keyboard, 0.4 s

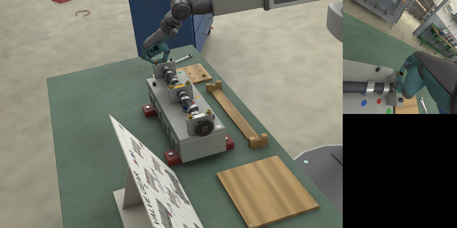R -135 705 1409, 1 100 -1, -98 2 18, 0, tips 17 37 103, 19 60 104, 7 33 70, -8 29 64, -17 31 56. Base. Camera 850, -6 55 83, 99 12 0

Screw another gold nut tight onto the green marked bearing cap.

> d1 s1 e47
